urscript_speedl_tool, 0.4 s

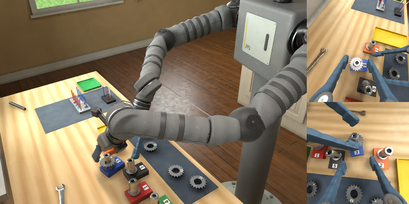R -132 652 739, -36 86 -36, -70 0 71, 79. L -195 606 681, -38 81 45, 77 0 64, 64. Camera 697, -3 52 85, 100 5 0

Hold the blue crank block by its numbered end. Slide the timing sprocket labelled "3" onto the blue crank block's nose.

speedl(in_tool([-0.083, 0.001, -0.128, 0.00, 0.00, 0.00]), a=5) # right
rq_move(93) # right
speedl(in_tool([-0.052, 0.078, -0.157, 0.00, 0.00, 0.00]), a=5) # left
rq_move(93) # left
